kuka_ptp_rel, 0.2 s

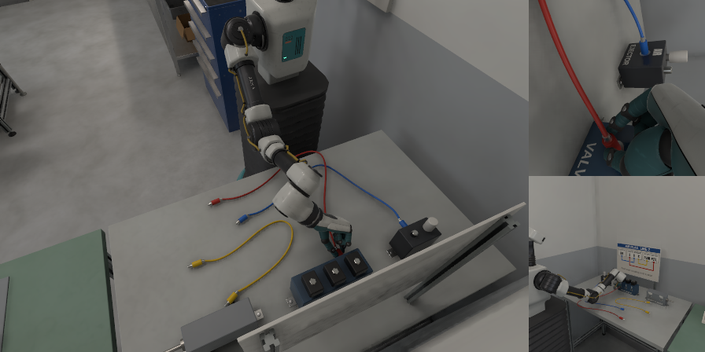R joints 52 7 66 42 -78 -98, 714 -197 916, 62 -5 -78, 8 100 0, 1, tips 13 36 124, 22 59 127, 6 45 63, -10 43 56, -22 42 51. Torso joints 317. Base. Camera 930 -506 1700, -55 24 -80, 44 90 -3

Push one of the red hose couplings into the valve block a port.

PTP_REL {A1 0.03, A2 -0.04, A3 -0.05, A4 -0.05, A5 0.02, A6 -0.01}
GRIP(0.0)
SET_thumb({thumb_x -1.3, thumb_y -9.3, thumb_z 4.3})
SET_index({index_x -1.5, index_y 9.4, index_z 4.7})
